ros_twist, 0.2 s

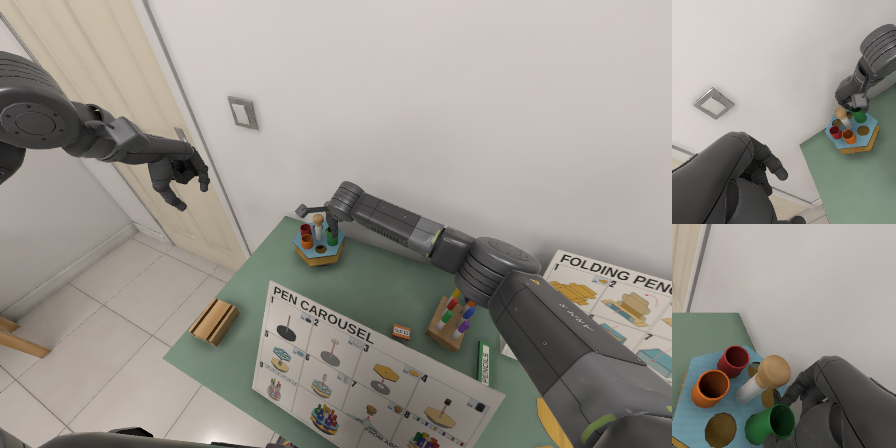R 577 65 137, -2 0 -100, 96 29 -2, 17, tips 15 24 124, 15 68 125, 6 45 63, -10 43 55, -22 42 51. L 400 306 401, 0 0 -100, -97 26 0, 25, tips 15 -19 124, 15 -75 125, 7 -43 74, -10 -40 66, -21 -39 59. Base. Head 5 46. Camera 72 10 689, 69 6 -72, 9 -100 0

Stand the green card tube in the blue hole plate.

right_twist: {linear: {x: 0.000, y: -0.001, z: -0.026}, angular: {x: 0.00, y: 0.00, z: 0.00}}
right_gripper: {position: 0.002}
right_thumb: {thumb_x: 0.000, thumb_y: 0.000, thumb_z: 0.000}
right_index: {index_x: 0.000, index_y: 0.000, index_z: 0.000}
right_middle: {middle_x: 0.000, middle_y: 0.000, middle_z: 0.000}
right_ring: {ring_x: 0.000, ring_y: 0.000, ring_z: 0.000}
right_little: {little_x: 0.000, little_y: 0.000, little_z: 0.000}
left_twist: {linear: {x: 0.000, y: 0.000, z: 0.000}, angular: {x: 0.00, y: 0.00, z: 0.00}}
left_gripper: {position: 0.025}
left_thumb: {thumb_x: 0.000, thumb_y: 0.000, thumb_z: 0.000}
left_index: {index_x: 0.000, index_y: 0.000, index_z: 0.000}
left_middle: {middle_x: 0.000, middle_y: 0.000, middle_z: 0.000}
left_ring: {ring_x: 0.000, ring_y: 0.000, ring_z: 0.000}
left_little: {little_x: 0.000, little_y: 0.000, little_z: 0.000}
cmd_vel: {linear: {x: 0.000, y: 0.000}, angular: {z: 0.00}}
head: {pan: 0.00, tilt: 0.00}
